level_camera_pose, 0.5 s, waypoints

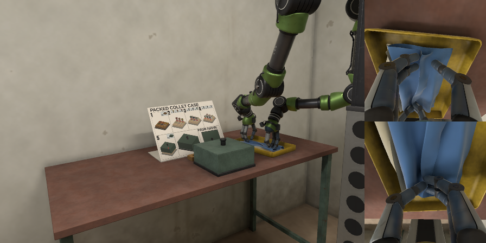R 464 447 1389, -1 100 0, 82 1 57, 0, tips 0 -6 142, 12 7 145, -12 7 145. L 384 439 1558, 1 100 0, 84 -1 54, 24, tips 0 21 145, 12 -20 147, -12 -20 147. Base. Camera 474, -1 20 98, 100 4 0
R616612597499600500582501557000t500500500i500500500m500500500 L596610640501600500584499554024t500500500i500500500m500500500 B500500500

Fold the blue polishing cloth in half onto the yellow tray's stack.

Rt500508496i500493497m500493497 L596611639501600501584499554017t500497500i500504500m500503500
